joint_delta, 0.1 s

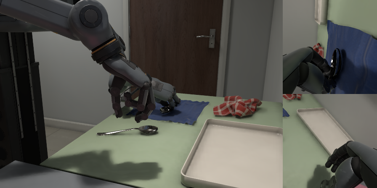R joints 42 82 -63 110 67 -41 28, 566 -309 133, -13 0 -99, 94 32 -13, 28, tips 17 24 124, 26 69 124, 6 69 125, -13 41 66. L joints 27 21 -67 83 -24 -87 49, 546 119 20, 15 70 -70, -99 16 -5, 0, tips 17 -39 123, 24 -53 124, 6 -55 124, -14 -42 56. Torso joints 725. Base. Camera 804 -838 333, -35 90 -26, 93 37 0

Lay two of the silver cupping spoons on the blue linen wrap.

R500500500500500500500501t499499501i500499500m500500500r500500499 L500500500500500500500500t500501500i500500500m500499500r500500500 B500500500
